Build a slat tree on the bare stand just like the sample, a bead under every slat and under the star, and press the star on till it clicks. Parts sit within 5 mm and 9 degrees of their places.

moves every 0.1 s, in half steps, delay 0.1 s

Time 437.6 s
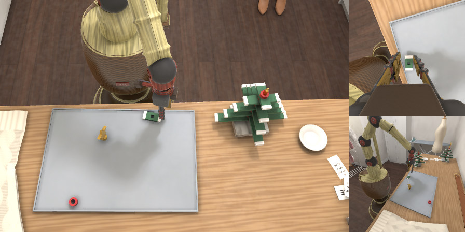C565 R494752373502600505480505402038e462615444

R462506503
R484502502
R496498500
hold
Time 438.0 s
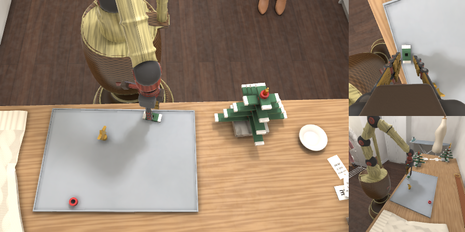C565 R488754373501600505480505402038e460615444

hold
R500514504502502501500
R500532504
R500538504
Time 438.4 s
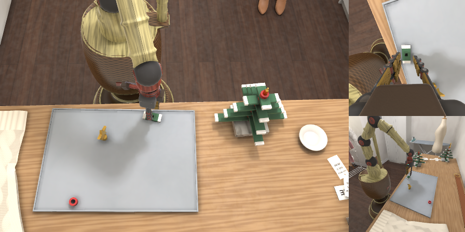C565 R488756374501600506480506402038e461617442

R499530502
R498522504
R498518505
R498508504
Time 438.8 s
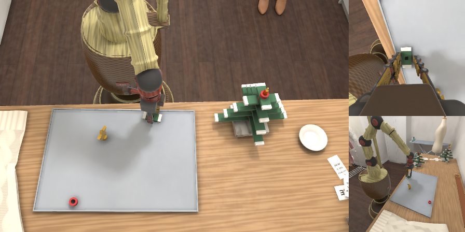C565 R488763374501600506479506402038e463619439

hold
hold
R497496501500500500462
hold
hold
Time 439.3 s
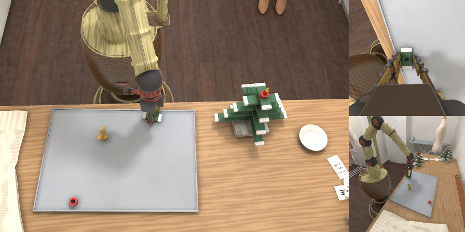C565 R488764374501600506479506402038e463619438

hold
hold
hold
hold
